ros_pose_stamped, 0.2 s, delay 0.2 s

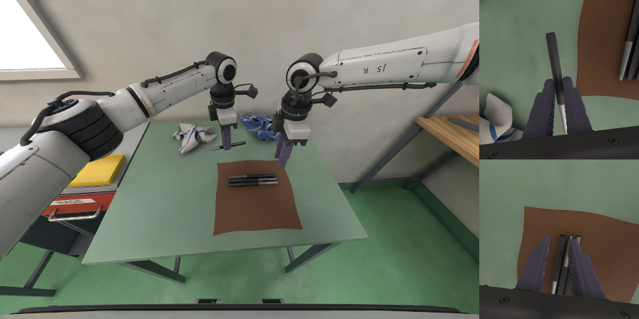R 492 -130 934, 0 1 -100, -100 -6 0, 27. L 580 48 916, 3 1 -100, -96 -28 -3, 14. Base. Head 0 48. Camera 149 0 1316, 67 0 -74, 0 -100 0
right_pose: {position: {x: 0.4922, y: -0.1305, z: 0.9337}, orientation: {x: -0.727, y: 0.686, z: 0.002, w: 0.003}}
right_gripper: {position: 0.0275}
left_pose: {position: {x: 0.5805, y: 0.0476, z: 0.9165}, orientation: {x: -0.800, y: 0.599, z: -0.009, w: 0.013}}
left_gripper: {position: 0.0136}
base: {forward: 0.0000, left: 0.0000, turn_left: 0.000}
head: {pan: -0.001, tilt: 0.839}

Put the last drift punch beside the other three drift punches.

right_pose: {position: {x: 0.5193, y: -0.1809, z: 0.9387}, orientation: {x: -0.727, y: 0.686, z: -0.001, w: 0.000}}
right_gripper: {position: 0.0325}
left_pose: {position: {x: 0.5398, y: 0.0211, z: 0.9314}, orientation: {x: -0.778, y: 0.628, z: -0.005, w: 0.009}}
left_gripper: {position: 0.0000}
